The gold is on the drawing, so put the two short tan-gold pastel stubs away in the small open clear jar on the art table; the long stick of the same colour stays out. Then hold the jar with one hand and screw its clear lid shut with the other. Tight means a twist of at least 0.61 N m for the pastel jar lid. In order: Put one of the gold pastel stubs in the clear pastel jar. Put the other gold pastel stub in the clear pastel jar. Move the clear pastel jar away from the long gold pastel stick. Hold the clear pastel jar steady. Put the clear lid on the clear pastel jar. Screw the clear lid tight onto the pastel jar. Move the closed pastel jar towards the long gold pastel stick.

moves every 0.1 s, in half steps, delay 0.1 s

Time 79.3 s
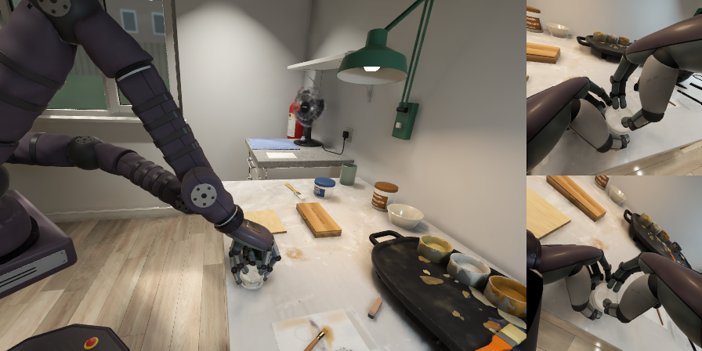C522 R498608364500600500597500523022t516527638i523563639m506564639r491532566l478532559e420479361 L499615365517564425403500477031t515491640i514429640m507462565r491464558l477464552e375556417

R494514499500564502500i500504501r500502498l500501498e484538647
R493514497498588502500t500492502m500502501r500501501l500501500
R493512497498604502500i500504502m500503501r500500502l500500502
R494512499498610500500t500491502r500499503l500499503
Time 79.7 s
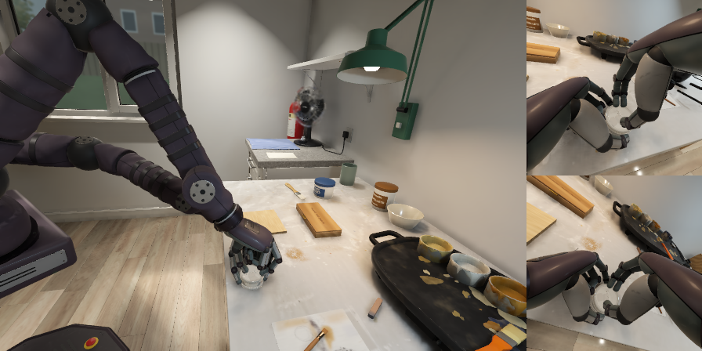C522 R498609364499600501600501499025t515525637i523564639m506565639r491534563l478533556e418482376 L499615365517564425403500478030t515490640i514428641m507462565r491464558l477464552e375556417

R494512501498614500500i500505502r500499503e440656714
R494510503498618498500l500499502e446672683
R494510503498618500500r500499502
R494510503498608500500l500500501
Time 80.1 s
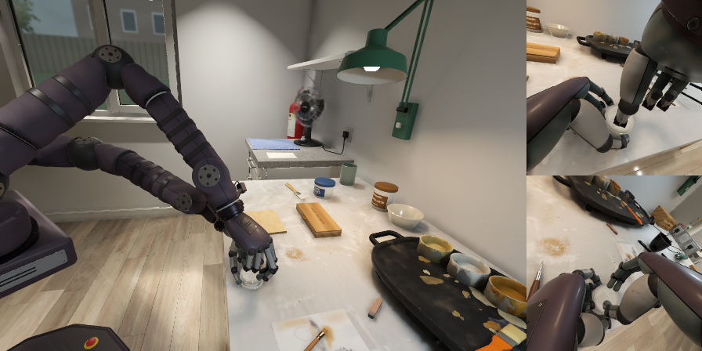C522 R498609364499600501582501443026t515524638i523563639m506566639r491533566l478532559e409501409 L499615365517564425403500478030t515491640i515428641m507462565r491464558l477464552e375556417

R494510503498588500500l500500501
R494510503498556500500r500500501
R496512503498530500500
hold
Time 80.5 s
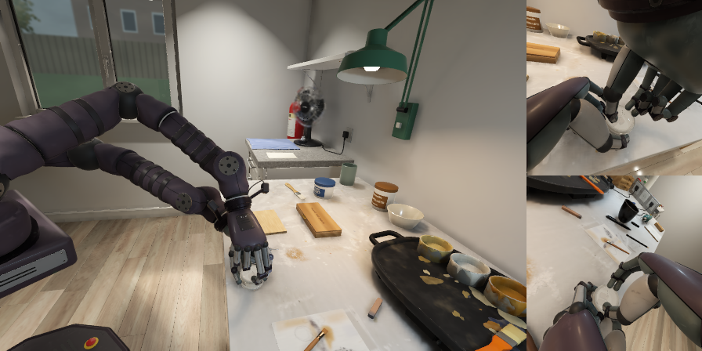C522 R498608364500600501544501410029t514522638i523564639m506568639r491532568l478532561e407519420 L499615365517564425403500478030t515491640i515429641m507462565r491464558l477464552e375556417

Ri501504501
hold
Rm500501501l500500501
R496504503t502493501i501504501r500500501
R496494503500500500500t502492501i501505501m500503501
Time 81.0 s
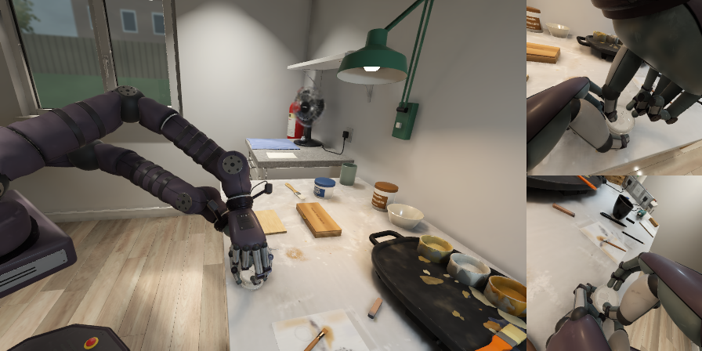C522 R498608364500600500540500408030t514522638i523565639m506568640r491532568l478532561e407520420 L499615365517564425403500478030t515490640i515428641m507462565r491464558l477464552e375556417

R496490503500484500500t501490501i500507501m500505501r500500502l500500501
R496492501500462500500i500506501r500500501
R496492499500432500500t500494500
R496494499500406500500t500494501
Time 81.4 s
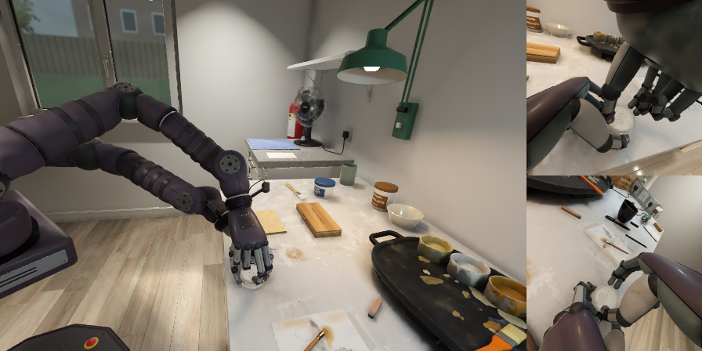C522 R498608364500600500550501413043t515514639i524572640m506572641r491532570l478532562e406518420 L499615365517564425403500478030t515491640i515429641m507462565r491464558l477464552e375556417

R495496497500392498500
R495498497500386498500t500500501
R495498497500386498500t500502500i500499500m500499500
R498498498502388498500t501510499i500495499m500495499r500500499l500500499
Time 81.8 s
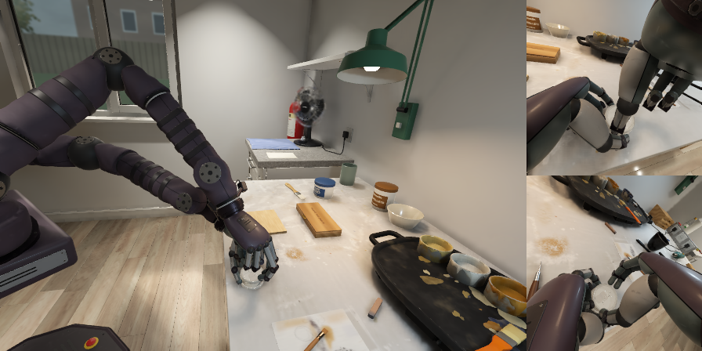C522 R498608364499600500589501454047t515510640i524572641m506572641r491532570l478532562e408499407 L499615365517564425403500478030t515491640i514429641m507462565r491464558l477464552e375556417

R498496500502392498500t500502500i500499500m500499500r500499500l500499500e556400276
R498494502504404497500t500505499i500496499m500498499r500500499l500500499
R497496505504422497500t500504499m500499499r500501497l500501498
R498506502504450497500t500505499m500498499r500500496l500500497
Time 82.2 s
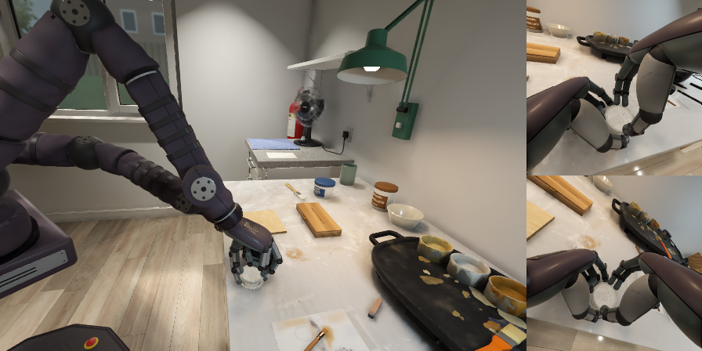C522 R498608364499600499599501510040t515516639i524573641m506569640r491532569l478532562e417481375 L499615365517564425403500477030t515491640i514429641m507462565r491464558l477464552e375556417

R498512500502484498500t500505500i499495499m500498500r500500496l500500497
R496514499502520500500t500504500i499495499m500498500r500501496l500501497
R496514499500554502500i499495499r500501496l500501497
R495516497500584502500t500503500i500496499m500501500r500501497l500501497
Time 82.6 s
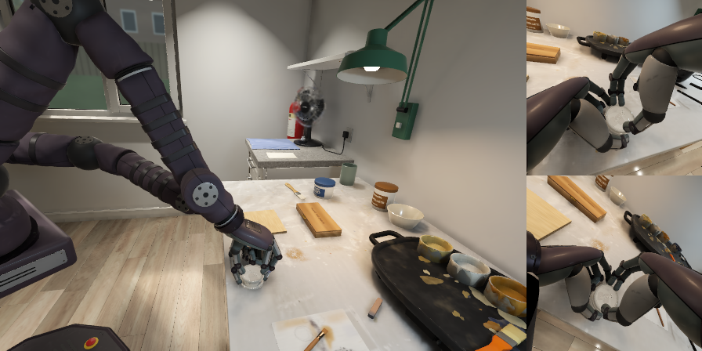C522 R498608364500600500598500519036t515518639i524571640m506567639r491533564l478533558e420479363 L499615365517564425403500478030t515490640i514428641m507462565r491464558l477464552e375556417

R495514497498604500500t501500500i500497499r500501497l500501497
R496512499498614498500t501499501i500498500m500503501
R496512501497620496500r500501499l499501499
R496510503497622496500t500501501i499497500m500502501r500501499e444678695
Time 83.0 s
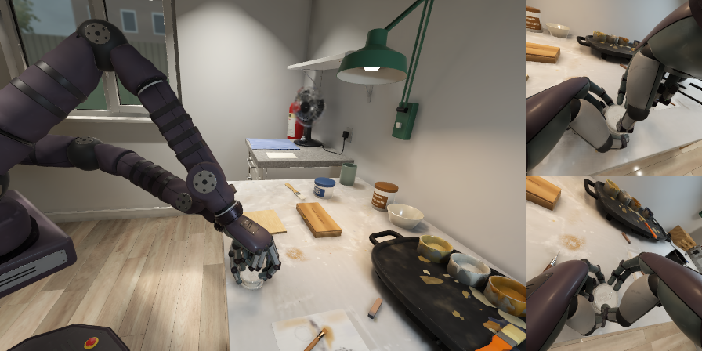C522 R498609364498600501594502466037t515517639i524571640m506567639r491534560l478534554e414488392 L499615365517564425403500478030t515490640i514428641m507462565r491464558l477464552e375556417

R497512505498620498500t500502500m500501500r500501499l500501499
R497512505496608499500r500501498
R496512503496590499500r500501499l500501499
R496510503496560499500
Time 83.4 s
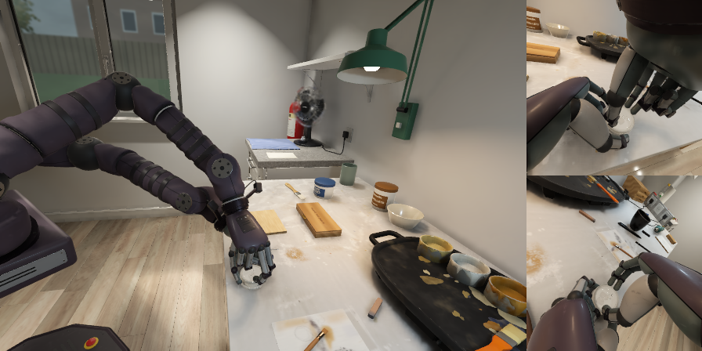C522 R498609364500600502557502418037t513517638i524570640m506568639r491536559l477535553e407512417 L499615365517564425403500478030t515490639i514428641m507462565r491464558l477464552e375556417

hold
Rt503503501r500500499l500500499
hold
Rt503503500
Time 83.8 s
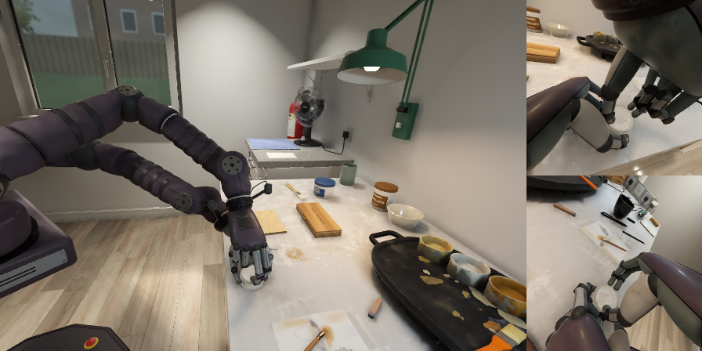C522 R498609364500600501540501408037t513517639i524570640m506568639r491536558l477535553e407520420 L499615365517564425403500478030t515490639i515428641m507462565r491464558l477464552e375556417

hold
R496504501t503501501m500500501r500500501l500500501
R496494501t503498501i500499500m500502501r500498506l500498505
R496490501498486500500t502495501i500501500m500504501r500496509l501497508
R498490500498464498500t502494501i500502500m500504501r500498507l500499507
R498492500500434498500t501494500r500499507l500499505
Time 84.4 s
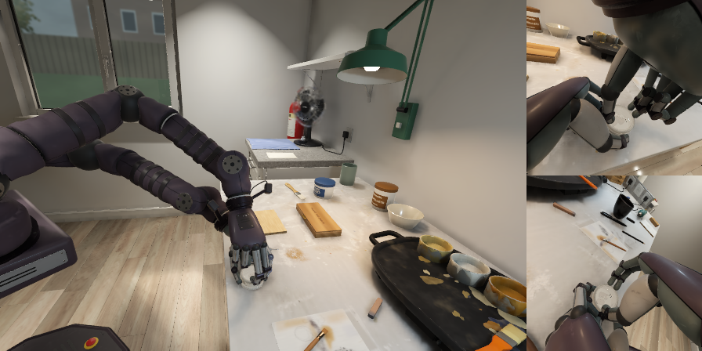C522 R498608364500600501541501409039t515517639i524571640m506570640r491533563l478533557e407520420 L499615365517564425403500478030t515490640i515428641m507462565r491464558l477464552e375556417

R496494501500408498500t501494500l500499503
R496496499500394500500
R495498497500388500500t500499500
R495498497500388500500t500503500i500496500m500497500
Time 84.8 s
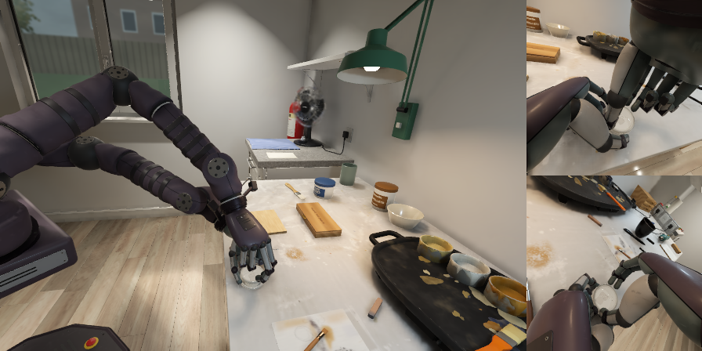C522 R498608364499600500570501428047t515510639i524573640m506572640r491532570l478532562e406505413 L499615365517564425403500478030t515490640i515428641m507462565r491464558l477464552e375556417

R497498496502388498500t500504500
R498496498502392498500t499504500
R498494500504402497500t499503500i500498500m500498499
R498496502504418497500t500511499i499495499m500494498r500500497l500501497e535458317
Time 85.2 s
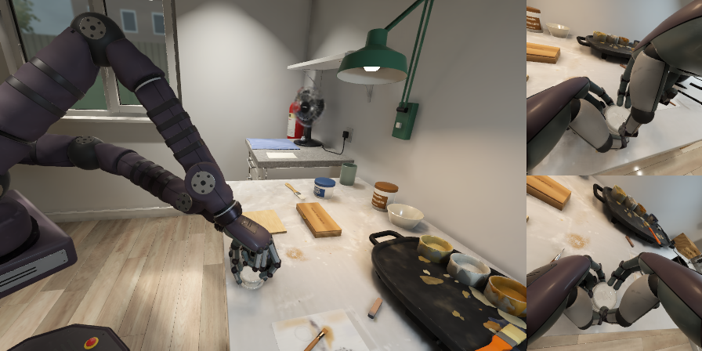C522 R498608364498600499599502489041t515514639i524569640m506569640r491532570l478532563e415484383 L499615365517564425403500478030t515490640i514428641m507462565r491464558l477464552e375556417

R500504502504448497500t501516497i499492498m500491497r500500496l500500497
R500512502502480498500t500498500i500502501m500502501r500500501l500500501
R498514500502520500500
R496512499500552500500t499488502i501507502m500506502
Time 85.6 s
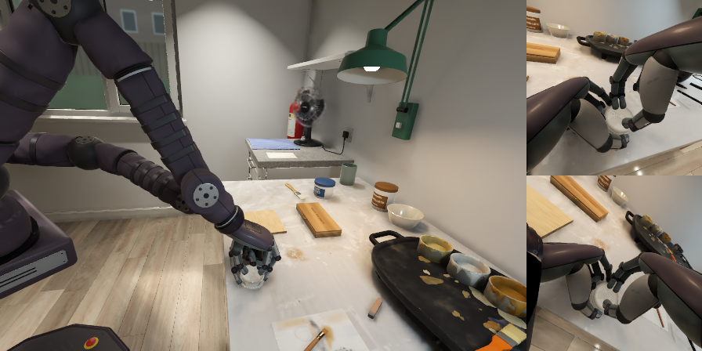C522 R498609364500600500597500524022t516525638i523563639m506563638r491532567l478532560e420479362 L499615365517564425403500478030t515490640i514428641m507462565r491464558l477464552e375556417

R493514497500582502500t500488502i501507502
R491514498498602502500t501487502i501508502m500503501
R494512499498612500500t501485503i501509503m500503502
R494512501498614500500t501484503i501510503m500504502e439646721
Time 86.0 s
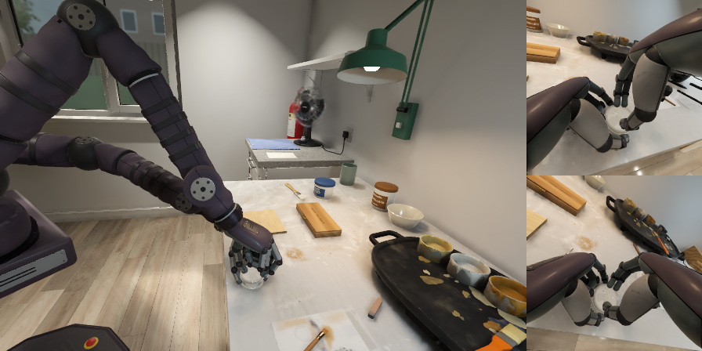C522 R499609364499600501599501490028t515522638i523564639m506567639r491533570l478532563e416484382 L499615365517564425403500478030t515490639i514428641m507462565r491464558l477464552e375556417

R494512503498608500500t500484502i501510503m500504502e449652678
R495512505498596500500t501486501i501509502
R492514503498572500500t503489501i501508502
R492514499498544500500t501503500
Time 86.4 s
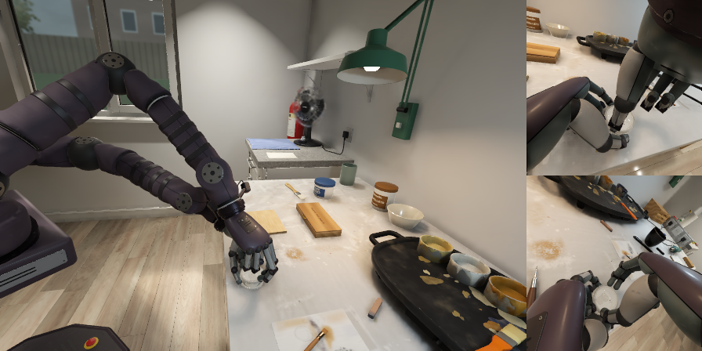C522 R499609364500600501577501437047t514508640i524569640m506571640r491533570l478532563e408504411 L498615365517564425403500478030t515490639i514428641m507462565r491464558l477464552e375556417

R491512498t500509499i500504501m500499501
Rt500506499i499496499m499501503
Rt501510499i499492498m499499501r500500498l500500499
Rr500500497l500500498
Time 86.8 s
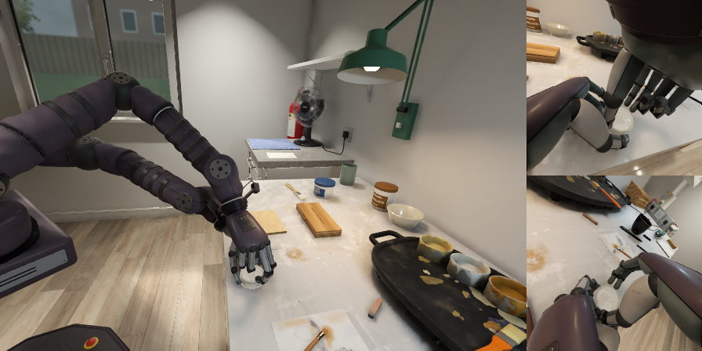C522 R499609364501600500565499424049t515508640i524574642m507571639r491533570l478532563e406512417 L498615365517564425402500478030t515490639i515428641m507462566r491464558l477464552e375556417

R494506499t501507500l500500498 Lt501477496i502525492
R494496499t501504500i500499499m500501501r500500499l500500499 Lt502474496i503527491
R494488499500492502500t501500500i500502500m500503501r500500502l500500501
R496488499500472502500t500497500i500504500m500504501l500500502 Li503527491
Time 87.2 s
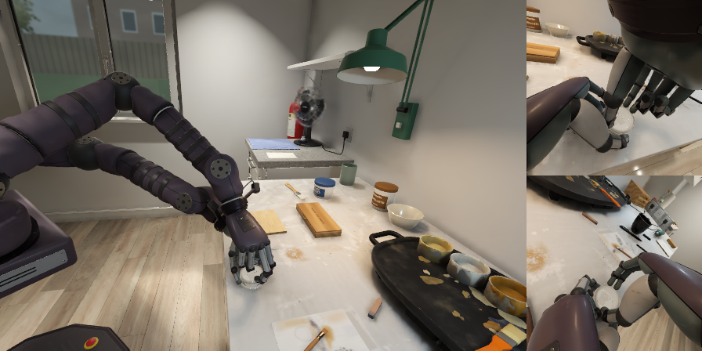C522 R498609364501600500564500424042t515513640i524570640m506570639r491533568l478532561e406512417 L498615365517564425402500478030t515490639i515429641m507462566r491464558l477464552e375556417

R496488499500446500500m500503501
R497492496502420500500
R497496496502400500500
R497498496502390500500
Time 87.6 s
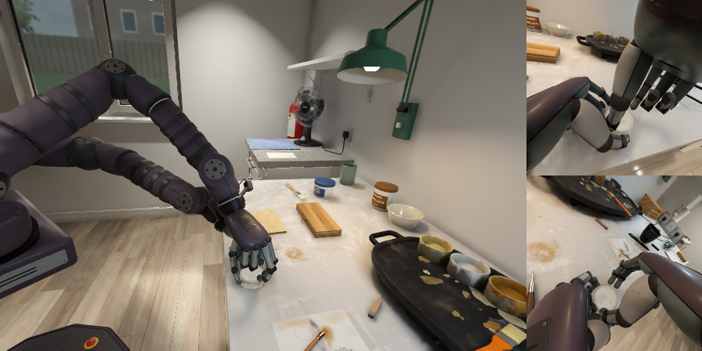C522 R498608364499600500580501441048t515511640i524574640m506574640r491533570l478532563e407502410 L499615365517564425403500478030t516490640i515429640m507462566r491464558l477464552e375556417

R496498499502386500500
R496496501502394498500
R498494500503406495500
R500494502503434495500t499498500
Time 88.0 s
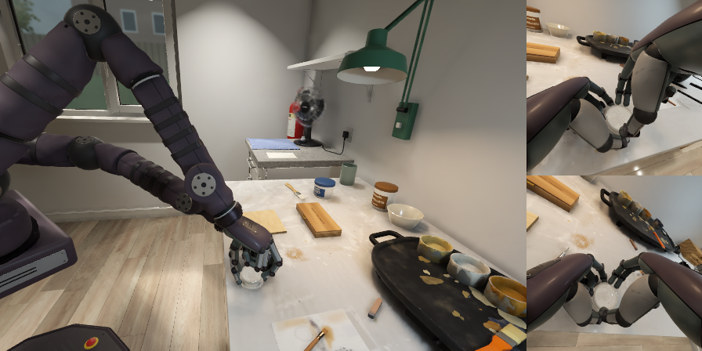C522 R498608364498600499600502496047t516512640i524574640m506573640r491533570l478532563e416482379 L499615365517564425403500478030t516490640i515429640m507462566r491464558l477464552e375556417

R502496500t499498500
R502498498502484498500
hold
hold
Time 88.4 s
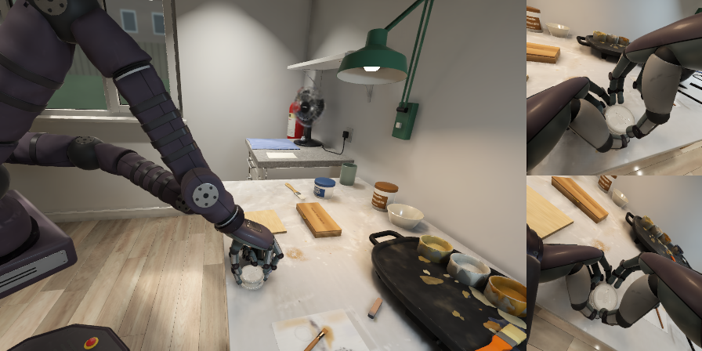C522 R498608364500600500597500525049t515510640i524574640m506574640r491533570l478532563e420478360 L499615365517564425403500478030t516490640i515429640m507462566r491464558l477464552e375556417

hold
R496498501
hold
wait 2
R498498498
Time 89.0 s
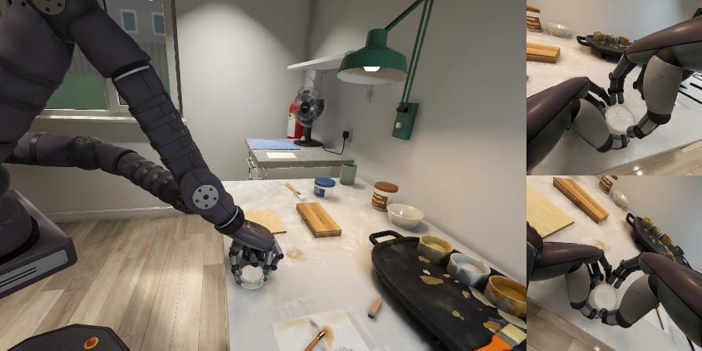C522 R498608364500600500597500526049t515510640i524574640m506574640r491533570l478532563e420478359 L499615365517564425403500478030t516490640i515429640m507462566r491464558l477464552e375556417

L494496499
L492496499
hold
hold
hold
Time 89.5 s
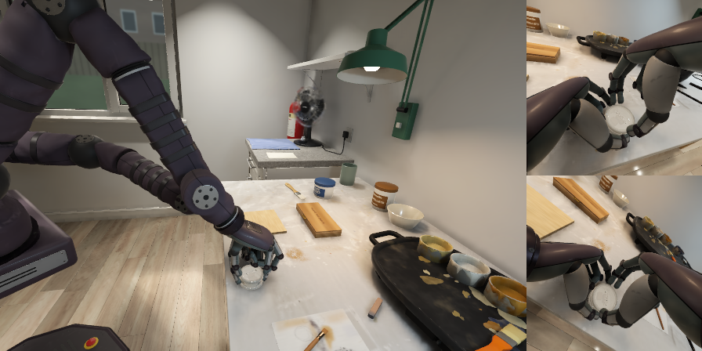C522 R498609364500600500597500526049t515510640i524574640m506574640r491533570l478532563e420478359 L498615365517564425403500478030t516490640i515429640m507462566r491464558l477464552e375555418

R496506499
R496512499t500501500
R496520499t500506500i499497500m500497500r500500499l500500499
R496522499t500508499m500497499r500500497l500500497
R495528497t501507500
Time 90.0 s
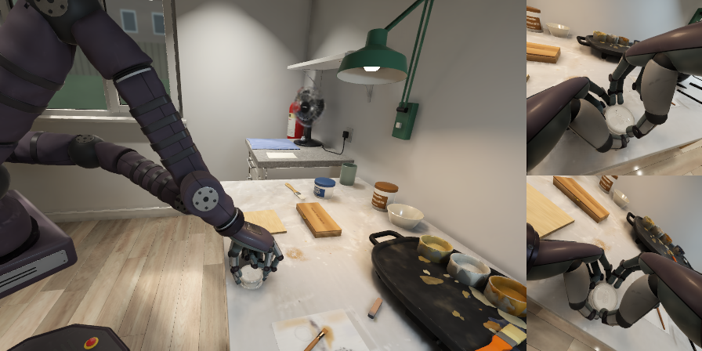C522 R498609364500600500597500526048t515510639i524573640m506573640r491533570l478532563e421479359 L498615365517564425403500478030t515490640i515429640m507462566r491464558l477464552e375555418

R495534497
R495540497e525526524
R495544497500502500500
R493546497500514500500
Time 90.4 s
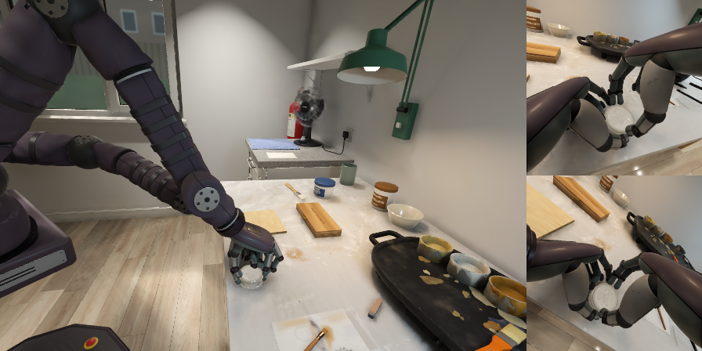C522 R498610364499600500597500526047t515510639i524573640m506572640r491533567l478532560e422480359 L498615365517564425403500477030t515489640i515428641m507462566r491464558l477464552e375555418

R493546497500526498500
R491546498497538496500
R500500500500500500500 L500500500
hold
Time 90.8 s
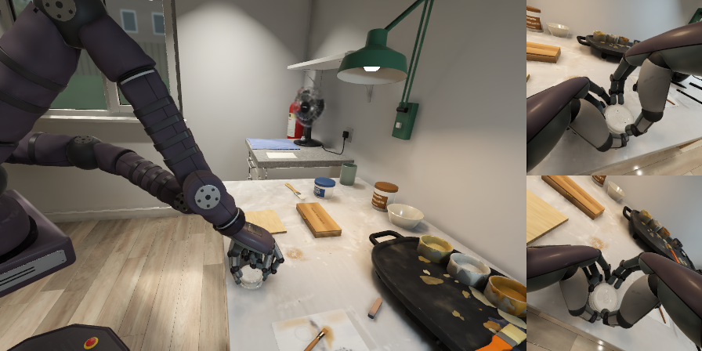C522 R498610364498600501598502519047t512510639i524573640m506572640r491533567l478532560e422481365 L498615365517564425403500478029t515488640i515427641m507462566r491464558l477464552e375556417

L500500500
hold
hold
R498500500i500498500m500499500r500500499 Lt501476496i502526492
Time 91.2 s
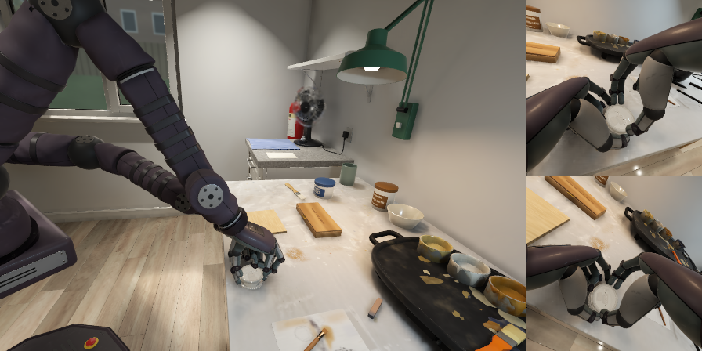C522 R499610364497600501598503521047t513510639i523572640m506571640r491533567l478532560e421480361 L498615365517564425403500478030t516490640i515428640m507462566r491464558l477464552e375555418

R498496500t502505500i500499500m500500501r500500501 Lt501478496i502524493
R498492500t501501500i500502500m500503501r500500502l500500502 Lt500480497i501522494
R496488501t501497500i500504500m500505501r500500504l500500503 Lt500481497i501521494
Rm500504500 Li501520494
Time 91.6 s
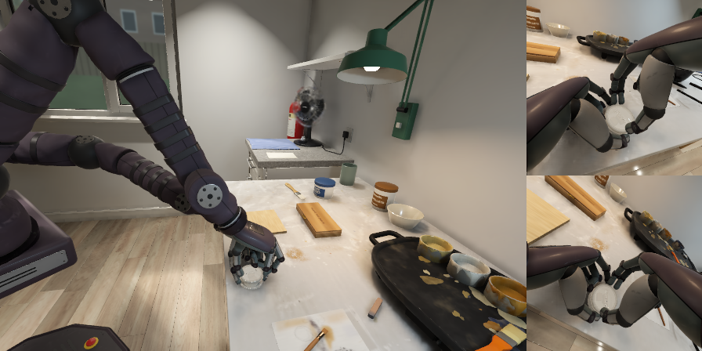C522 R499609364497600501598502521045t514512640i524572641m506572640r491532568l478532560e421479361 L498615365517564425403500478030t516490640i515428640m507462566r491464558l477464552e375555418

Lt501481498i502519495
Lt500482498
hold
Li501518495
hold
R496496501500496498500 Lt500476496i502525492
R491494504499490496500 Lt501474495i503527491
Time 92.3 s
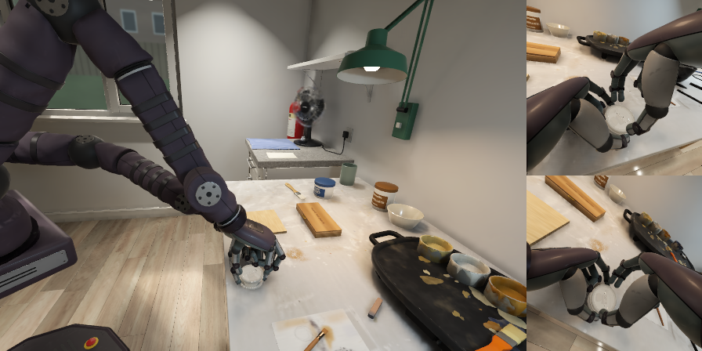C522 R499608364498600501598502521052t515509639i524576641m506576640r491533570l478532563e420479361 L498615365517564425403500478030t516490640i515428640m507462566r491464558l477464552e375555418

R491496504499488494500t500502500i500499500m500499500 Lt501473495i503528491
R492500501t500508499i500496499m500496499r500500498l500500498
R496502499t500503500i500498500m500498500r500500499l500500499
Rt500508499i500496499m500496499r500500497l500500498
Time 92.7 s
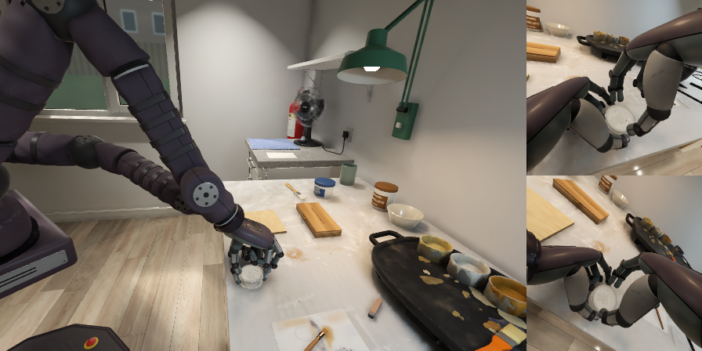C522 R498608364500600500597500526048t515511639i524574640m506574640r491533570l478532562e420478360 L498615365517564425403500478030t516490640i516429640m507462566r491464558l477464552e375555418

R498500498t500496501i500501501m500501501r500500501l500500501
hold
hold
Rt500498500
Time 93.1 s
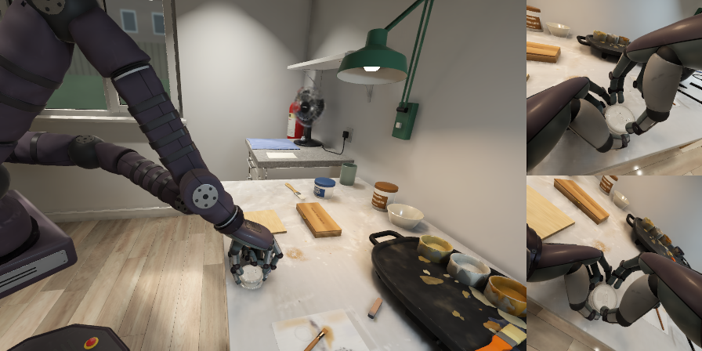C522 R498608364500600500596500526046t515512640i524573641m506573641r491532569l478532562e420478359 L498615365517564425403500478030t516490640i516429640m507462566r491464558l477464552e375555418

hold
R496506499
R495514497t500501500i500499500m500499500
R495520497t500505499i500497499m500497499r500500499l500500499
R496520499t500507499i500496499m500496499r500500497l500500498
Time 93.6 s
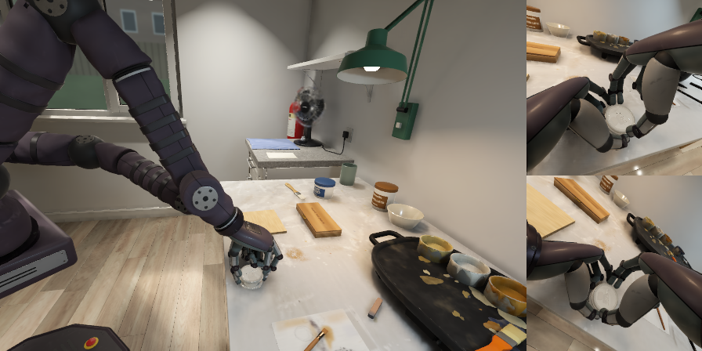C522 R498609364500600500596499526048t515510640i524573641m506573641r491533570l478532562e421479360 L498615365517564425403500478030t516490640i516429640m507462566r491464558l477464552e375555418

R496526499
R496532499r500500498l500500498
R496534499
R496534499498502500500r500500499
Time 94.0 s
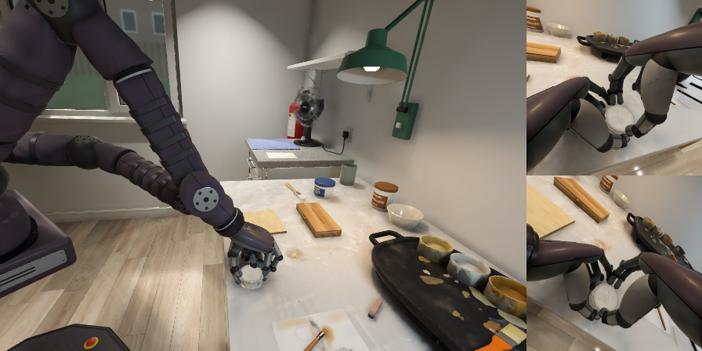C522 R498610364500600501597500526047t515511639i524572640m506572640r491533567l478532560e422479360 L498615365517564425403500477030t516489639i516428641m507462566r491464558l477464552e375555418

R495534497498510498500
R493534497500518498500
R494534499500526498500
R493534497500530498500
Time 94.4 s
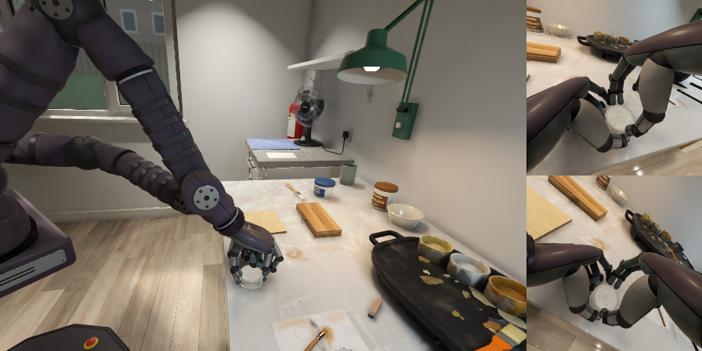C522 R498610364499600500598501521046t513511639i524572640m506572640r491533566l478532559e422480362 L498615365517564425403500477029t516489639i516428641m507462566r491464558l477464552e375556417

R493534497498532498500
R493534497497530496500
R493532497499524496500
hold
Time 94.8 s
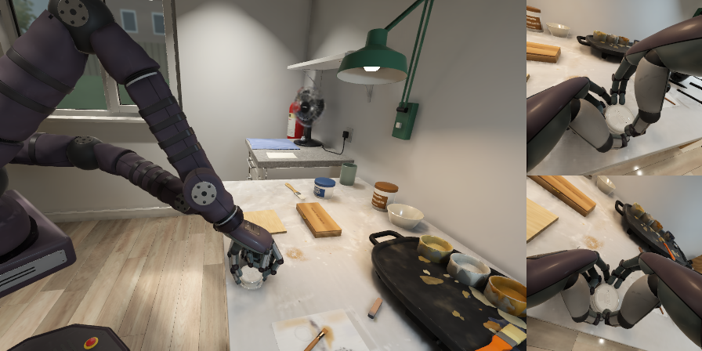C522 R498610364499600500600501506046t508511639i525572640m506573640r491533566l478532559e420481371 L498615365517564425403500478029t516489639i516428641m507462566r491464558l477464552e375556417

hold
hold
hold
R493532497
hold
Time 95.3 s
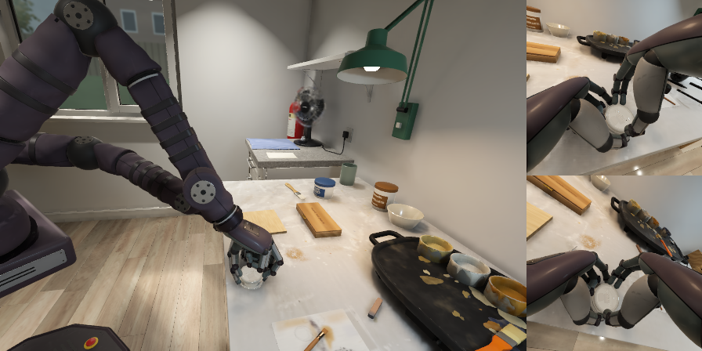C522 R498610364499600500600501502046t508512638i525572640m507573640r491533566l478532559e419482375 L498615365517564425403500478029t516489639i516428641m507462566r491464558l477464552e375556417

Re520516507
R491534498499506496500
R489534498499516496500
R487534498500524498500
R488534500500530498500
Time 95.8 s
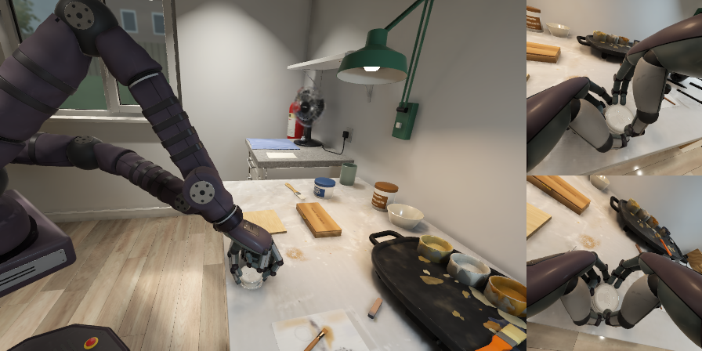C522 R498610364499600500600501500046t508512638i525573640m507573640r491533566l478532559e419482376 L498615365517564425403500478029t516489639i516428641m507462566r491464558l477464552e375556417

R489534498500532498500
R490532500499534496500 Lt502475495i501529490
R490532500499530496500
Rt510506501i498494499m500494498r500501499l500501499
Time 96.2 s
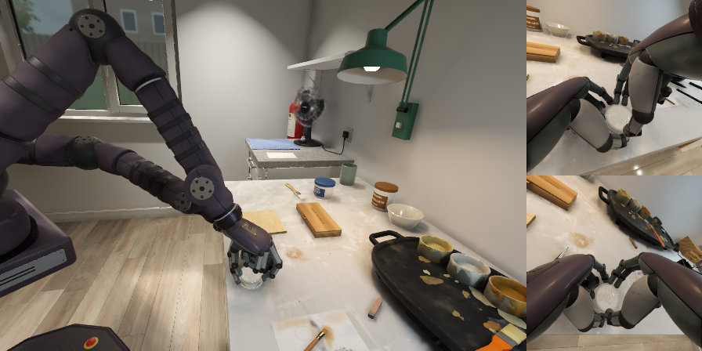C522 R498610364498600500599502484045t505514638i525574640m507574641r491533566l478532559e417486386 L498615365517564425402500478029t516489639i516427641m507462566r491464558l477464552e375556417

hold
Rt511507501i498493499m499493498
Rt512508501r500500499l500500499
Rt512509501i498492499m499492498
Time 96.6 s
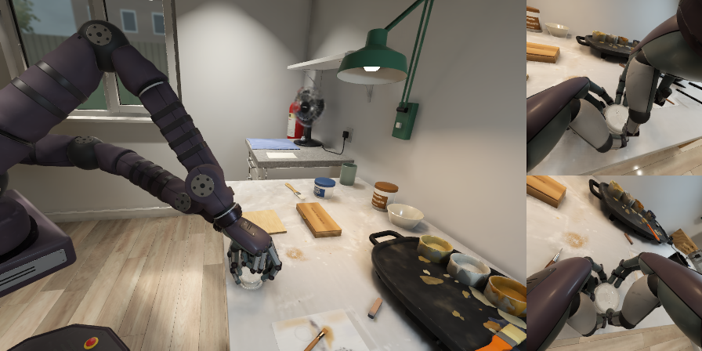C522 R498610364498600499597501477045t504515637i525574640m507574640r491534565l478533559e415489391 L498615365517564425402500478029t515489639i515427641m507462566r491464558l477464552e375556418

R492530499501504496500t512510501r500500498l500500499
R492530499501512496500t512511500i498491498m500491498l500500499
R490532500501522496500t512513500i498490498
R490532502501528496500
R490530502501532496500t512514500i498490498m499490497r500501499l500501499
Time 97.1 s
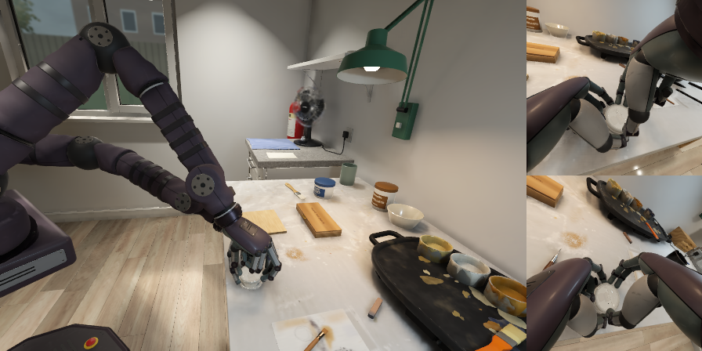C522 R498610364498600500596502473044t503515637i525574641m507574640r491534563l478533557e415490394 L498615365517564425402500478029t515489639i515427641m507462566r491464558l477464552e375556418

R491530504501532496500t512514500i498489498m499490497 Lt504475496
R491530504501528496500t513515500l500501499
R491530504499520496500
Rt515517500i497488498m500489497r500500499l500500499
